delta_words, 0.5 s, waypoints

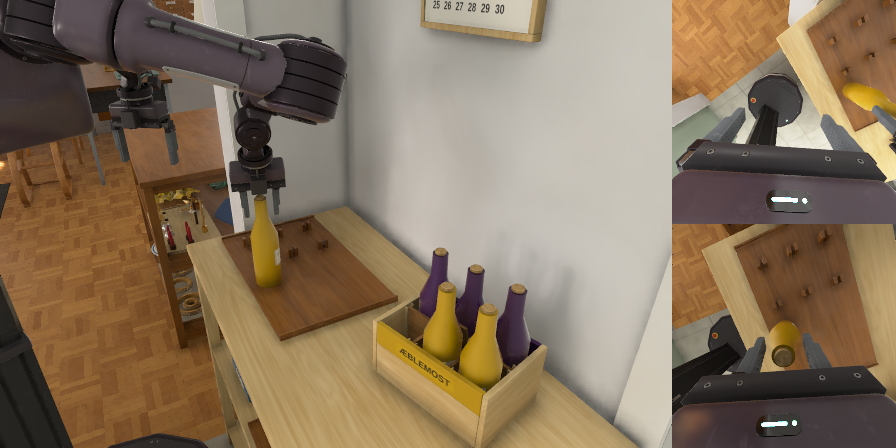R -178 463 959, -5 97 26, 98 0 18, 53. L -424 356 1017, 0 100 0, 98 0 -21, 110. Base. Camera 660, -1 47 88, 100 3 0

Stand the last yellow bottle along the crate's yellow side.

R right 0 tipaway 0 close 40 L right 0 tipaway 0 B500500500
